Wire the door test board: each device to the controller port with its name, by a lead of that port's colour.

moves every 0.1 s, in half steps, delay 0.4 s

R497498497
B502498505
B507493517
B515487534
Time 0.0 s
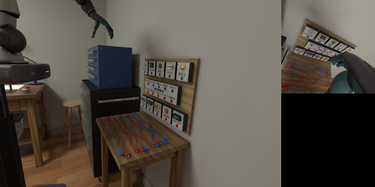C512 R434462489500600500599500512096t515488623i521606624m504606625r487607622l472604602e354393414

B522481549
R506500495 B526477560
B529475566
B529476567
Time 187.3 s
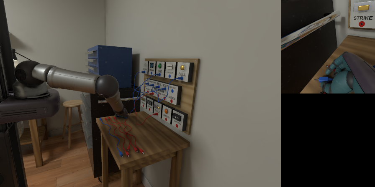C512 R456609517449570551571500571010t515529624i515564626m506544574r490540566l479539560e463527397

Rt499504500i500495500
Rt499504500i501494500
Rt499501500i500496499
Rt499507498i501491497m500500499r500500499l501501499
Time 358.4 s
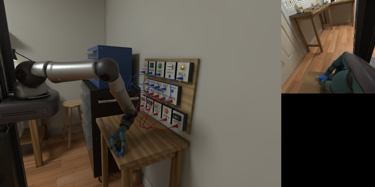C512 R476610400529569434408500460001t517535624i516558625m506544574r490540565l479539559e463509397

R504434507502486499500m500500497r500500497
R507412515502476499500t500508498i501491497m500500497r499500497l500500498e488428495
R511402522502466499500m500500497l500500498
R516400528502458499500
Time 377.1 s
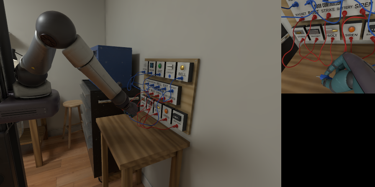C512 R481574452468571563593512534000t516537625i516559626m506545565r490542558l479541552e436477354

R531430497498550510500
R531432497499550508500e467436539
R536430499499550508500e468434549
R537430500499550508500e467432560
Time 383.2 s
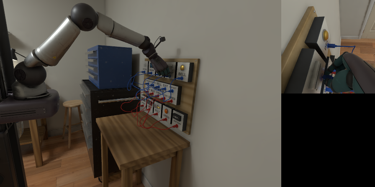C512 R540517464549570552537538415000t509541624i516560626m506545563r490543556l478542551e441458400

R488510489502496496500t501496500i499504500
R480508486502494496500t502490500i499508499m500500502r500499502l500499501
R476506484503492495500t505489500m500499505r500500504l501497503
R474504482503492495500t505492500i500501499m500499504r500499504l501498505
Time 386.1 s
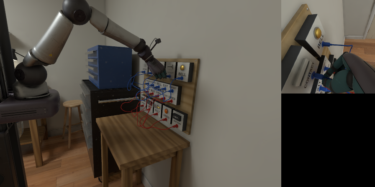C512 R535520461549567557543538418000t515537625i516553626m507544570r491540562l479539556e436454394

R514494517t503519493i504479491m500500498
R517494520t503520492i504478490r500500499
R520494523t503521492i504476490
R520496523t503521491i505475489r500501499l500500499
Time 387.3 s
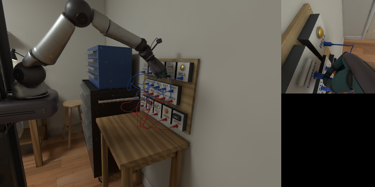C512 R536519462548568555542538417000t514540624i516554626m507545566r490542559l478541553e438456396

R508496509502498499500t504517492i504479490m500500501r500499501l500499501
R497498500502500499500t502497499i500501498m500499505r500498503l500500503
R485496492500500500500t502483500i499519500m500498508r500498507l500499504
R471492485502498499500t501480501i499520499m500499508r500499506l500499503
R451486471507496502500t500482501i499520499l500500503
R437486457511494504500t500492500i500507499r500500502l500500502
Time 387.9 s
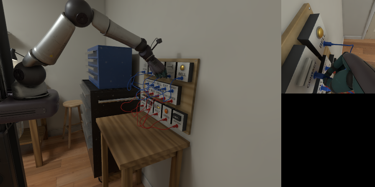C512 R536520462548568555542538417000t514539624i516554626m507544566r490541559l478541553e438456396

R433488452521488509500t500499500i499500500r500500502
R436496452528482511500i500497501
R443502454533478514500l501499501
R447504453534474515500
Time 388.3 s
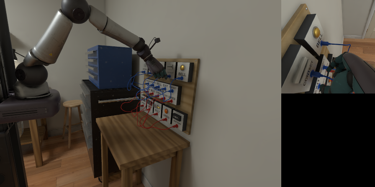C512 R531518459547567558543540419024t515520624i515575625m507543574r490540565l478540557e432451391

R451504455534474518500
R452504457535472520500l500499501
R454504458534474521500
R455504460531476521500
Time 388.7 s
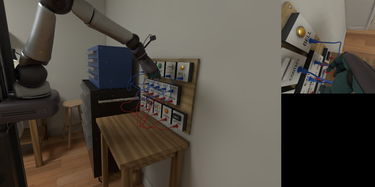C512 R521518452536559572547555432022t515521624i515573626m507543574r490540566l478540559e424450376

R455502460527480519500
R456502464523484517500l501500500
R456500467517488514500
R458500473
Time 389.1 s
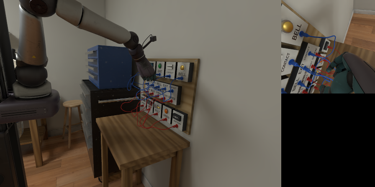C512 R513519446518547586549572450022t515521624i515572626m507543574r490540566l478539560e422459357

R470498481
hold
hold
hold
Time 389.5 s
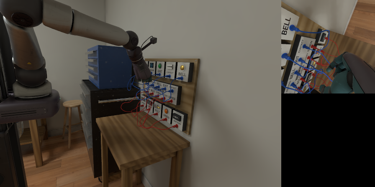C512 R506519441508539592546580462022t515521624i515572626m507543574r490540566l479539559e419468346

hold
hold
hold
hold
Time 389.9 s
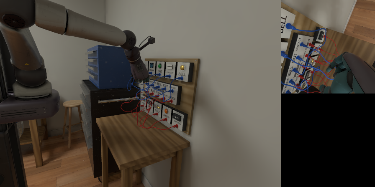C512 R504519439508538592545581463022t515521624i515572626m507543574r490540566l479539559e418468345

hold
hold
hold
hold
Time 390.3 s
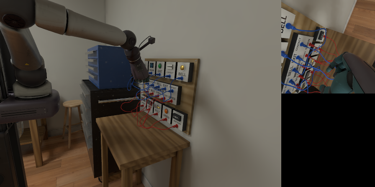C512 R504519439507538592545581463022t515521624i515572626m507543574r490540566l479539559e418468345

hold
hold
hold
hold
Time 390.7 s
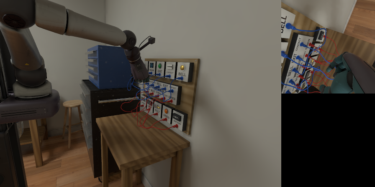C512 R504519439507538592545581463022t515521624i515572626m507543574r490540566l479539559e418468345

done
